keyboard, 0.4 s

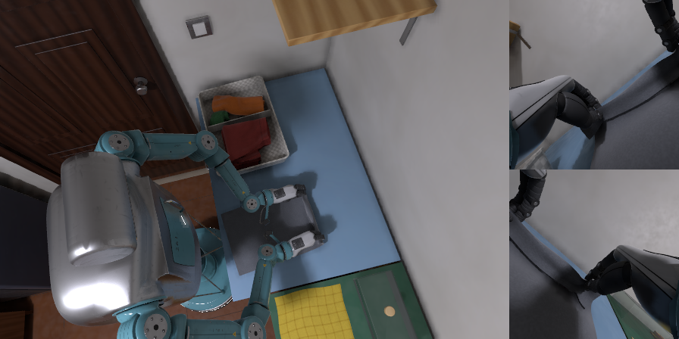R 155 1196 196, 64 74 22, 70 -68 23, 0, tips 15 39 125, 22 53 126, 3 52 127. L 101 1197 366, 64 74 22, -70 67 -24, 0, tips 16 -42 122, 21 -57 125, 4 -55 125. Base. Camera 2044, -7 93 37, 100 7 0

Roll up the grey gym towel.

R> a4 r11 s1 i2 l7 L> a4 r11 s1 i2 l7
